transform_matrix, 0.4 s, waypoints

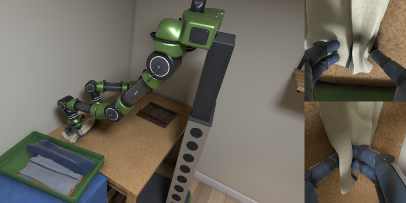R 575 12 56, 26 -2 -97, 96 -7 26, 1, tips 0 -24 143, 12 -6 144, -12 -6 144. L 588 202 21, 14 -1 -99, -98 11 -14, 48, tips 0 33 145, 12 -31 147, -12 -32 147. Base. Camera -107 980 939, 24 -82 -52, -93 -35 13
right matrix: 0.077 0.962 0.260 0.575 0.997 -0.074 -0.023 0.012 -0.003 0.261 -0.965 0.056; gripper: 0.001; thumb: 0.000 -0.024 0.143; index: 0.012 -0.006 0.144; middle: -0.012 -0.006 0.144
left matrix: -0.113 -0.984 0.136 0.588 -0.994 0.112 -0.013 0.202 -0.002 -0.137 -0.991 0.021; gripper: 0.048; thumb: 0.000 0.033 0.145; index: 0.012 -0.031 0.147; middle: -0.012 -0.032 0.147
base: 0.000 0.000 0.000

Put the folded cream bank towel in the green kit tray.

right matrix: 0.077 0.963 0.260 0.576 0.997 -0.073 -0.023 0.012 -0.003 0.261 -0.965 0.056; gripper: 0.000; thumb: 0.000 -0.008 0.138; index: 0.012 -0.017 0.137; middle: -0.012 -0.016 0.137
left matrix: -0.112 -0.989 0.095 0.587 -0.994 0.112 -0.007 0.202 -0.003 -0.095 -0.995 0.015; thumb: 0.000 0.034 0.145; index: 0.012 -0.032 0.147
